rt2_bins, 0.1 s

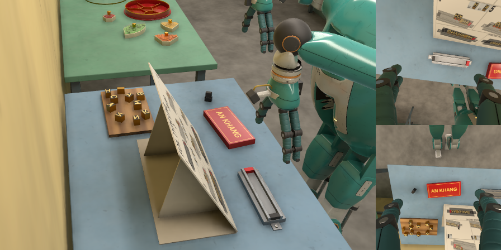R 362 -92 297, 0 0 -100, 0 100 0, 126, tips 0 -75 146, 12 74 147, -12 74 147. L 517 322 255, 0 0 -100, 0 -100 0, 126, tips 0 75 145, 12 -74 147, -12 -74 147. Base. Camera 988 1017 836, -29 -77 -57, -94 33 3

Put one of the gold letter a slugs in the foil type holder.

0 128 128 128 128 128 128 0 128 128 128 128 128 128 128 128 128 128 128 128 128 128 128 0 128 128 128 128 128 128 128 128 128 148 134 135
